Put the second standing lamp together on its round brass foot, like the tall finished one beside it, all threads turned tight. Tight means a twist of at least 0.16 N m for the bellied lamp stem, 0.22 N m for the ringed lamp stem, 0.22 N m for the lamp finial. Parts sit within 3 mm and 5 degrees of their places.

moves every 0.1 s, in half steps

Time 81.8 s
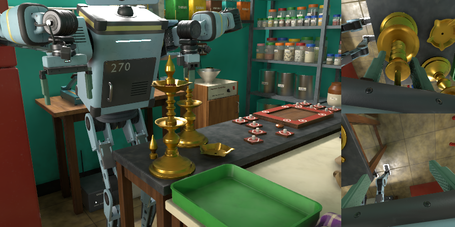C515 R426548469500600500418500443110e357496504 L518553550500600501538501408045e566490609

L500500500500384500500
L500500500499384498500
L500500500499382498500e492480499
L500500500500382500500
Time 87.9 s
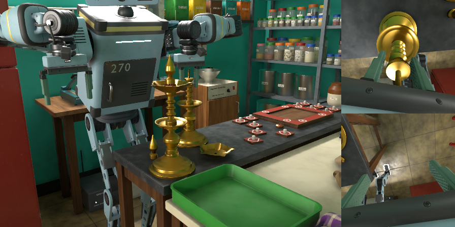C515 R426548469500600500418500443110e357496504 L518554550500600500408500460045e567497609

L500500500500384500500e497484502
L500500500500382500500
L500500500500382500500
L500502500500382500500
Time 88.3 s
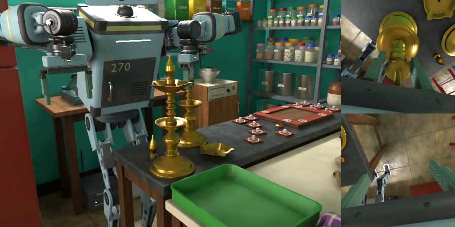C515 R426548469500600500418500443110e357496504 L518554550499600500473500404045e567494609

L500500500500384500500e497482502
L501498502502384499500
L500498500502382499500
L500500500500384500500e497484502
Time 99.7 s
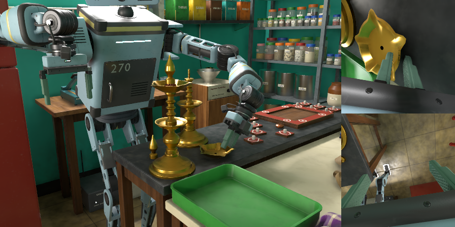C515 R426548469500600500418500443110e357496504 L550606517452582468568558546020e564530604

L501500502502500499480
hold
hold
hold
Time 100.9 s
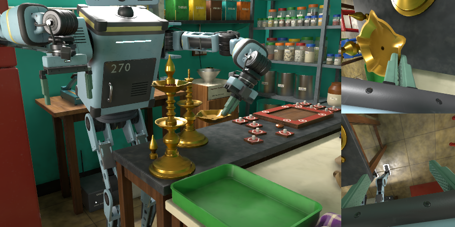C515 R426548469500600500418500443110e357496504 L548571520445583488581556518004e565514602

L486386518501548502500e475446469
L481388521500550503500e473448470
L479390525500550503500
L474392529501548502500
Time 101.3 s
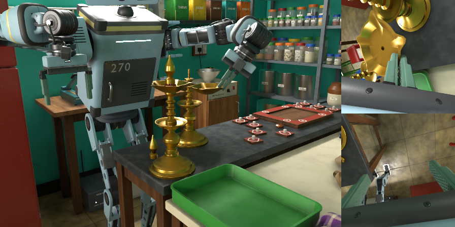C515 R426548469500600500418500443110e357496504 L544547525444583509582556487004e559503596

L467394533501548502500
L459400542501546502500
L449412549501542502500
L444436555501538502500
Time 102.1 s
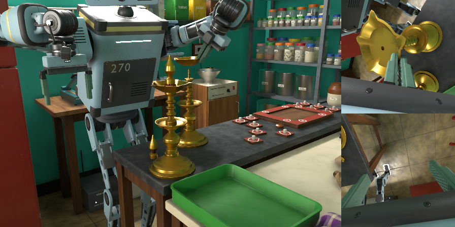C515 R426548469500600500418500443110e357496504 L527527543455582535566557451004e559489600

L497506502501502502500
hold
hold
hold
L501504502502500503500
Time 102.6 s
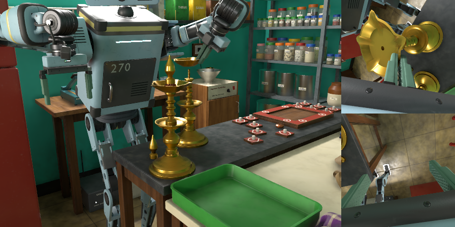C515 R426548469500600500418500443110e357496504 L527528543455582535566557451004e560490600

L501508502502500506500
L501508502
L501508502501500504500
L500508500
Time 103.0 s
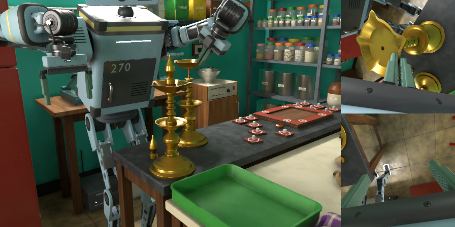C515 R426548469500600500418500443110e357496504 L527530543452580536564559452004e560492600

L500510500
L500510500
L500510500
L500510500
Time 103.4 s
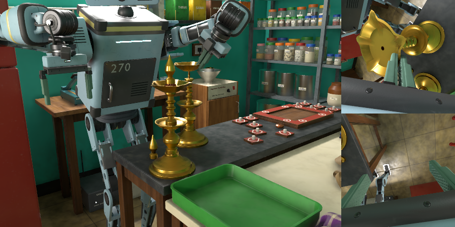C515 R426548469500600500418500443110e357496504 L527533543452581535564559452004e561493600

L498510501
L498508501
L500508500
L500510500
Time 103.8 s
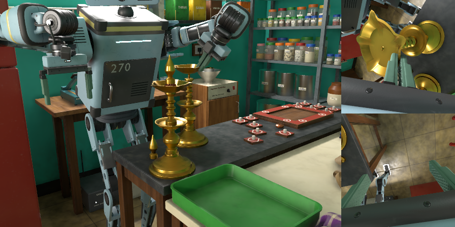C515 R426548469500600500418500443110e357496504 L527535543453581536564559452004e561494600

L500510500
L500510500
L500510500
L500508500
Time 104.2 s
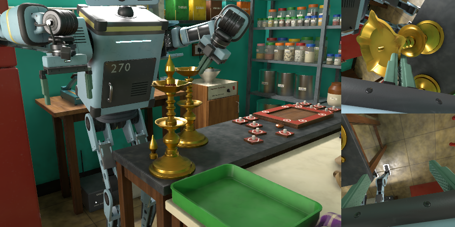C515 R426548469500600500418500443110e357496504 L527538543453581536564559452004e561496600

L498508501
L498510501
L500510500
L500510500
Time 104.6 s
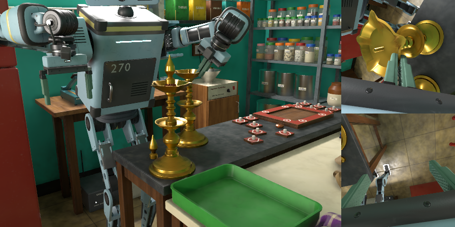C515 R426548469500600500418500443110e357496504 L527540543453581536564559452004e562497600

hold
hold
L500498500501500502500
hold
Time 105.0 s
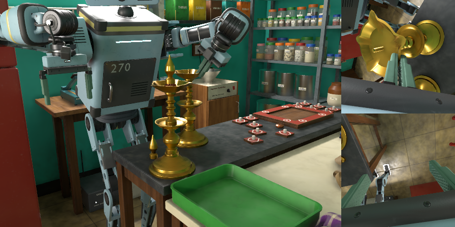C515 R426548469500600500418500443110e357496504 L527540543452580536564560452004e562497600

hold
L500498500
L500498500500500500521
L500500500
L500500500500500500500
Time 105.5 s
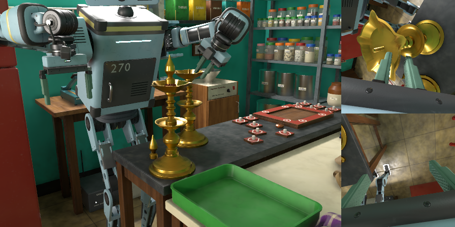C515 R426548469500600500418500443110e357496504 L527540543452580536564560452025e562497600

hold
hold
L509488496499500498500
L522468486
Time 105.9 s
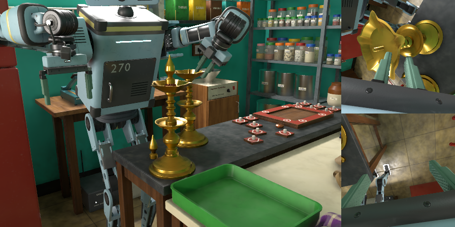C515 R426548469500600500418500443110e357496504 L529538542453581535564559452025e561497600

L544472493498500497500
L567498511498498494500
L588524530494498492500
L599540542492498489500
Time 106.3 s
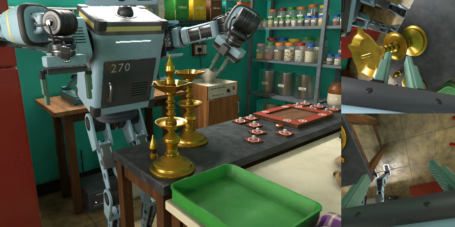C515 R426548469500600500418500443110e357496504 L544539546456584532568554450025e564496603

L604548549489498485500e540506562
L602550550488498484500
L601552551488496484500
L599556552488496484500
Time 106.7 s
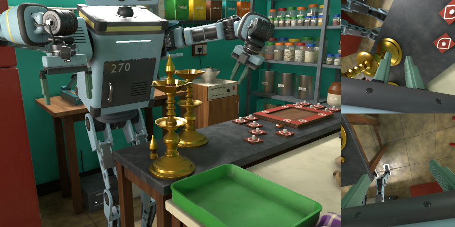C515 R426548469500600500418500443110e357496504 L567551557466591524575542448025e572499618

L599556552489496481500
L597558553489496481500
L596558554489498481500e517512562
L596558554487498482500
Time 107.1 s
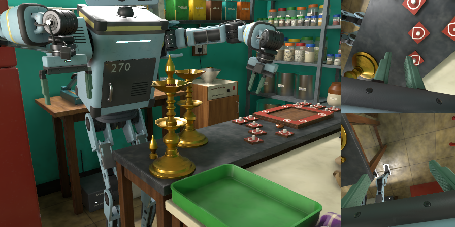C515 R426548469500600500418500443110e357496504 L589564568478597514581526447025e578503632

L595560553487496482500
L591564555489496481500
L590564556490496483500
L587566556491496484500
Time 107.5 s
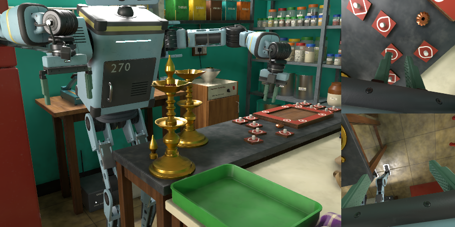C515 R426548469500600500418500443110e357496504 L609578580491599506585511448025e580508644

L578566550491498484500
L568564543493498487500
L549558531494498492500
L528550519495500494500
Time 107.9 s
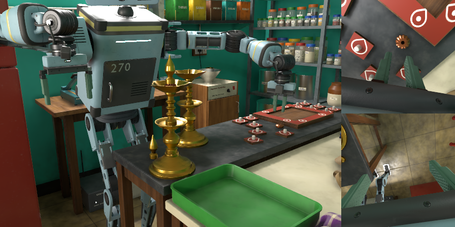C515 R426548469500600500418500443110e357496504 L622591589498600501586502449025e580514648

L515534511
hold
hold
hold
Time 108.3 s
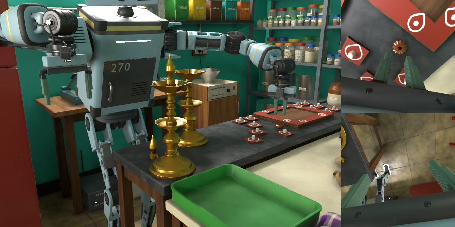C515 R426548469500600500418500443110e357496504 L623594590500600500586500449025e580516649

hold
L503522500499498498527
L504544499e499512486
L504554499
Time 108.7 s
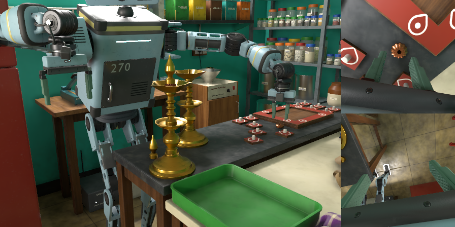C515 R426548469500600500418500443110e357496504 L624599590500600500586500449043e580518647

L503550498
L501544502
L500532500
L500516500
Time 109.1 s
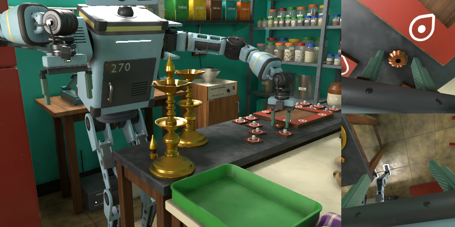C515 R426548469500600500418500443110e357496504 L624609590500600500586500449052e579522644

hold
hold
hold
L500500500500500500460
L500500500500500500460
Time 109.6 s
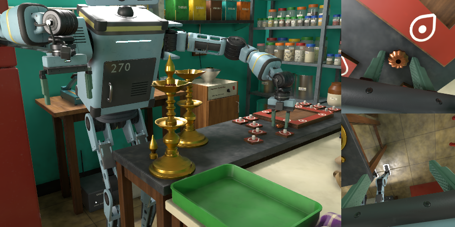C515 R426548469500600500418500443110e357496504 L624609590500600500586500449039e579522644

L500500500500500500460
L500500500500500500466
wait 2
L497480500500502500500
L492444496500506500500
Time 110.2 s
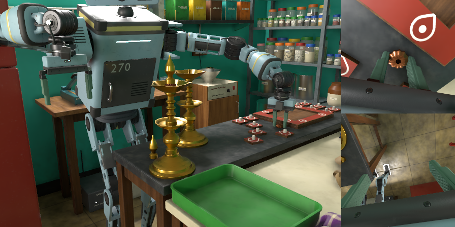C515 R426548469500600500418500443110e357496504 L624607590500600500586500449033e579522645

L479412485500514500500
L457400474500522500500
L439400467501526502500
L430406461501528502500
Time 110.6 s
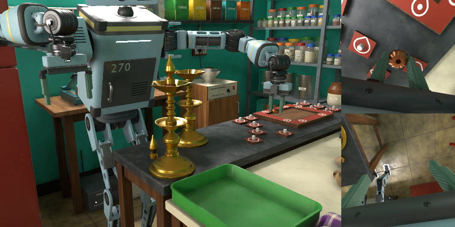C515 R426548469500600500418500443110e357496504 L615587585501600500577499437033e580512651

L424414459501530502500e500462503
L419418460500534500500e499460496
L415422460500536500500
L412424460501536502500
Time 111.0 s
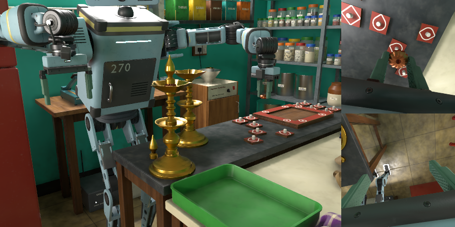C515 R426548469500600500418500443110e357496504 L598569576501600499559499420033e580504651

L409428459501538502500
L406430459500538500500
L405434460500538500500
L402436462501538502500e491466457
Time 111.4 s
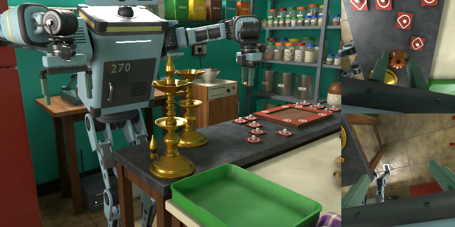C515 R426548469500600500418500443110e357496504 L577553567501600500534499406033e579498644

L403438464501536502500e488462457
L400442464500536500500e484462447
L397444463500536500500e481462442
L394448465501536502500
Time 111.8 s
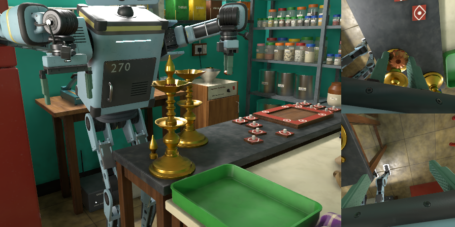C515 R426548469500600500418500443110e357496504 L555540559501600500507500400033e576490633

L392452467501534502500
L392456467498530501500
L396466471498526501500
L404474476500522500500e462470441
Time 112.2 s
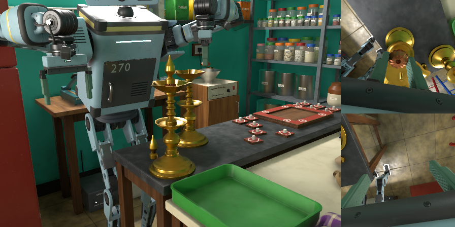C515 R426548469500600500418500443110e357496504 L531531553500600500483500401033e569484619

L422490480501516502500
L443506486501512502500
L468512493
L489508498498502501500
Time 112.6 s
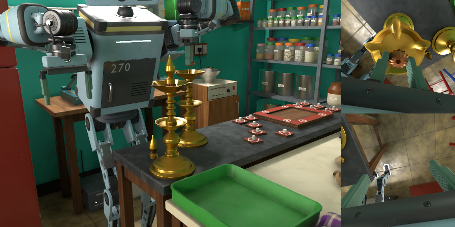C515 R426548469500600500418500443110e357496504 L518531549500600500474501404033e564481611

L498502501
hold
hold
L500502500
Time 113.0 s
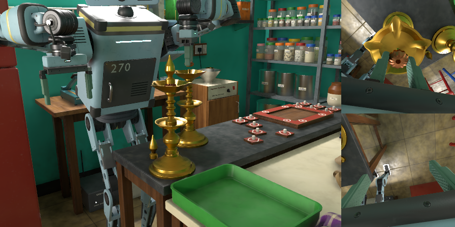C515 R426548469500600500418500443110e357496504 L518531550500600500474500404033e564482611

L498506501
L498510501
L498510501
L500510500
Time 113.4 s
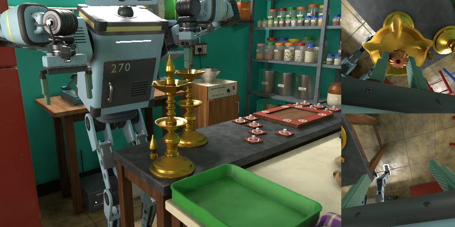C515 R426548469500600500418500443110e357496504 L517533550500600500474500404033e564482611

L500510500
L500512500
L500512500
L500510500
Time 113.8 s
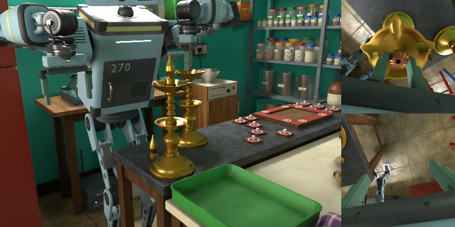C515 R426548469500600500418500443110e357496504 L517536550500600500474500404033e565484611

L500510500
L500510500
L500510500
L500510500
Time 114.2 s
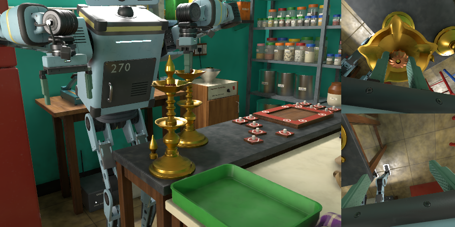C515 R426548469500600500418500443110e357496504 L517538550500600500474500404033e565485610

L500512500
L500512500
L500510500
L500508500
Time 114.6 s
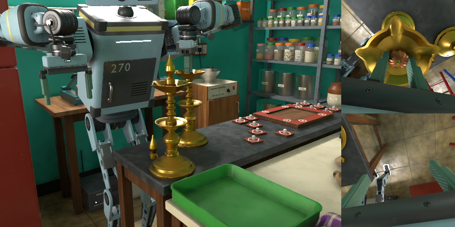C515 R426548469500600500418500443110e357496504 L518541550500600500474500404033e565486610

hold
hold
L501504502500500500517
hold
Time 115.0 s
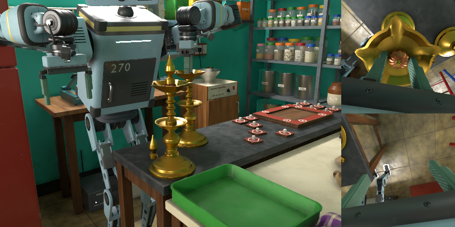C515 R426548469500600500418500443110e357496504 L518541550500600500474499404047e566486610

L500502500
hold
L500498500
L498478501
L494452499e488468501
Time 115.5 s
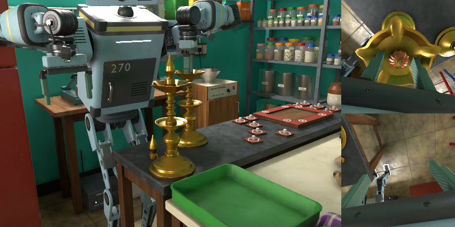C515 R426548469500600500418500443110e357496504 L518539550500600500474500403050e565486610

L476442500
L454446501502500499500
L448458500
L456466500
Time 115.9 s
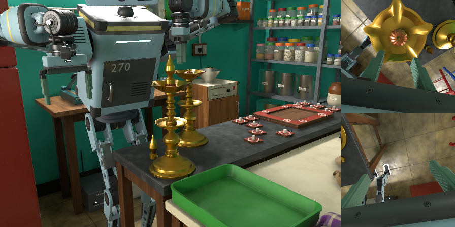C515 R426548469500600500418500443110e357496504 L509528550500600500474500404050e560478607

L474480501
L491492501
hold
hold
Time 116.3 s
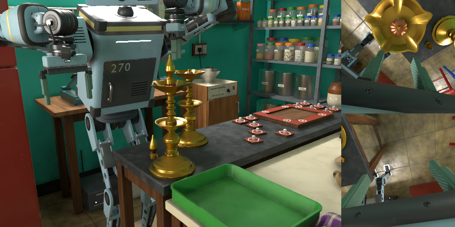C515 R426548469500600500418500443110e357496504 L506525550500600500474500404050e558476606

hold
B499498502
B497494507
B494488513
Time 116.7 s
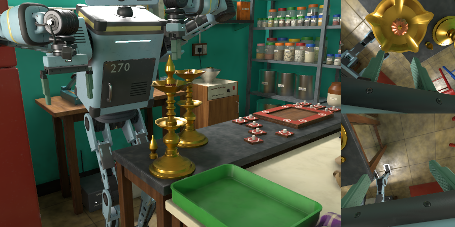C515 R427548469500600500419500441110e357496504 L506525551500600500475500403050e557477607

B491483518
L494500499 B489478523
B487474527
B485470531
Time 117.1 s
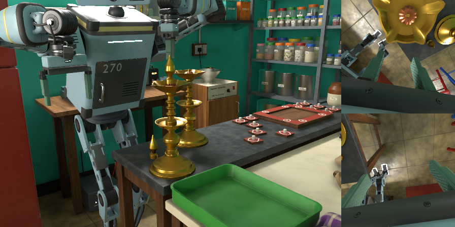C515 R427548466500600500424500436110e355496497 L499525554500600500482500402050e548477613

B484468534
B483466537
B482464538
B482463539
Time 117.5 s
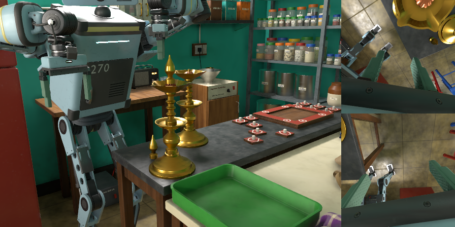C515 R428548463500600500431500427110e354496485 L490525559500600500494500400050e532477623

B482463539
B483464538
B483466536
B484469533
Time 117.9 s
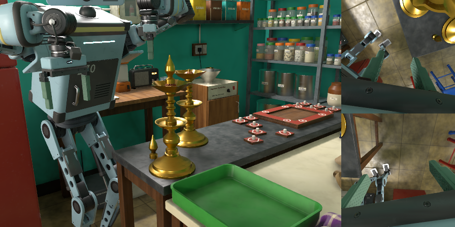C515 R429548459500600500440500420110e353496473 L480525562500600500505500400050e514477630

B486472530
B488476526
B490480521
B493485516
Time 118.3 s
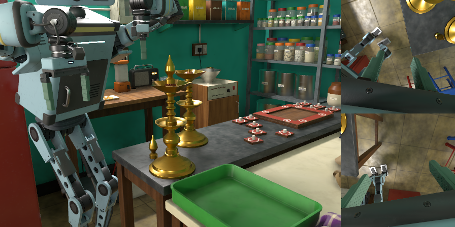C515 R430548457500600500446500416110e353496465 L473525563500600500512500401050e501477634

B495490511
B497495505
hold
hold
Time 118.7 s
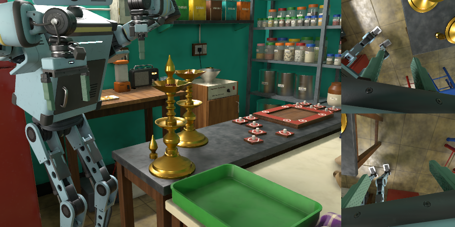C515 R430548457500600500447500415110e353496462 L472525563500600500514500401050e498477635

hold
hold
hold
L502526476500510497508
